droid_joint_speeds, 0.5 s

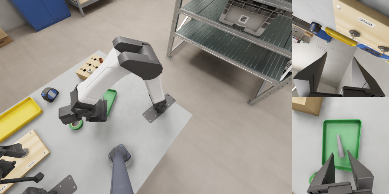R joints 67 12 116 53 114 -73, 273 -75 896, 36 -17 -92, -63 -77 -11, 41. L joints -11 -77 163 27 77 11, 271 296 956, 92 -4 -39, -7 96 -26, 75. Camera -111 -45 1479, 37 -34 -87, -67 -74 0

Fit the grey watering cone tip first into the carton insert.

[0.02, 0.08, 0.09, -0.20, -0.03, 0.03, 0.45, 0.00, 0.00, 0.00, 0.00, 0.00, 0.00, 0.00]
